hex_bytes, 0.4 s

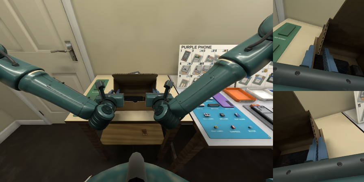R 96 296 377, 1 27 96, 100 3 -2, 2. L -111 298 375, -1 28 96, 100 -3 2, 24. Base. Head 0 38. Camera 400, 0 61 79, 100 0 0

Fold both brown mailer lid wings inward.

800800800800800800FFF8107FC6B17E563C84CC7F800800800800800
